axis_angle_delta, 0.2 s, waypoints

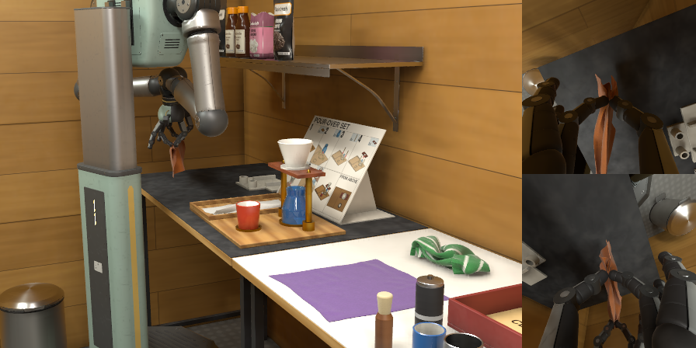R 188 60 965, 14 15 -98, -69 72 1, 0, tips 0 -10 143, 23 78 145, 0 7 144, -23 77 145. L 333 200 962, 16 17 -97, 70 -72 -1, 0, tips 0 9 144, 23 -78 145, 0 -8 144, -23 -78 145. Base. Camera -1279 -1833 1333, 70 69 -20, 70 -71 -1

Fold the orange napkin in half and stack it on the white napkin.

right position: 0.0 -0.1 0.0; thumb: 0.0 1.7 -0.9; index: 0.0 0.0 0.0; middle: 0.0 -2.4 -1.4; ring: 0.0 0.0 0.0
left position: 0.1 0.0 0.0; rotation: -0.05 0.09 -0.99 0.4; thumb: 0.0 -1.8 -1.0; index: 0.0 -0.1 -0.1; middle: 0.0 2.5 -1.5; ring: 0.0 -0.1 0.0
base: 0.0 0.0 0.1
